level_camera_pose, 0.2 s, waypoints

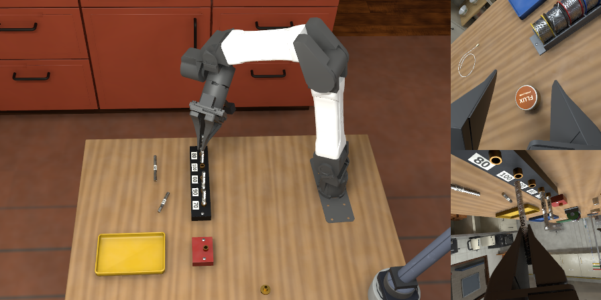R -16 1030 885, -29 61 -74, 94 2 -35, 7. L 151 1019 221, -82 57 1, 42 59 70, 75. Camera 1129, 3 76 65, 100 -4 0
R496757471471561426594502465007 L538755305418557501542559570075

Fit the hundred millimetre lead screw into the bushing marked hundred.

R496758471471560426593502464002
